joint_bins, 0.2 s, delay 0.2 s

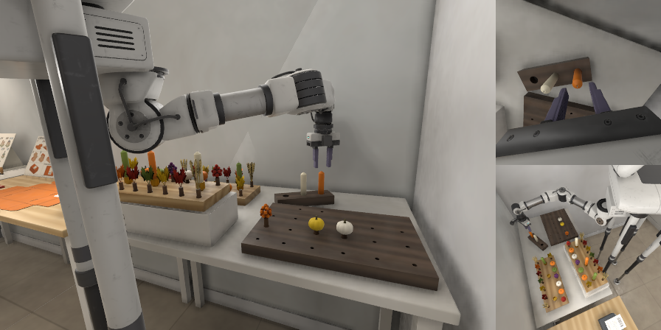R joints 36 99 -101 67 -77 84 -25, 878 -41 153, -1 0 -100, 81 -59 -1, 40. Torso joints 675. Base. Camera 49 -531 382, 65 72 -23, 73 -68 -5

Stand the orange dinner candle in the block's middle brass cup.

128 122 124 129 124 122 129 92 128 128 128 128
